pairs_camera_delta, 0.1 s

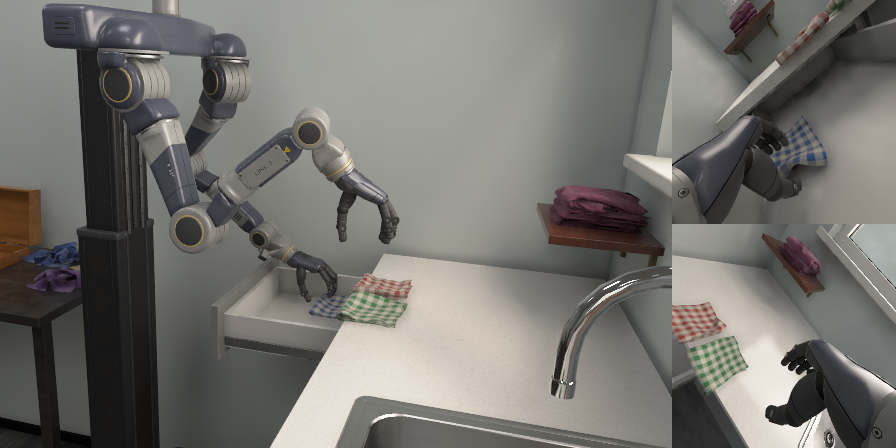R 54 22 1165, -5 97 26, 98 0 19, 65, tips 15 7 124, 21 87 126, 4 86 125, -12 87 122, -28 89 109. L -46 203 1696, 29 94 17, -92 23 31, 52, tips 15 -10 125, 21 -77 125, 4 -78 125, -13 -78 121, -28 -79 109. Base. Camera 1442, 5 -97 -25

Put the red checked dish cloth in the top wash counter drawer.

R: position x=+0 y=+0 z=+0 grip=+1 index index_x=+0 index_y=+0 index_z=+0 middle middle_x=+0 middle_y=+0 middle_z=+0 ring ring_x=+0 ring_y=+0 ring_z=+0 little little_x=+0 little_y=+0 little_z=+0 | L: position x=+0 y=-20 z=-12 rotation rx=-1.1 ry=+0.8 rz=-3.2 grip=-6 thumb thumb_x=+0 thumb_y=-6 thumb_z=+0 index index_x=+0 index_y=+0 index_z=+0 middle middle_x=+0 middle_y=-1 middle_z=-1 ring ring_x=+0 ring_y=+0 ring_z=+0 little little_x=+0 little_y=+0 little_z=+0 | base forward=+0 left=+0 turn_left=+0.0
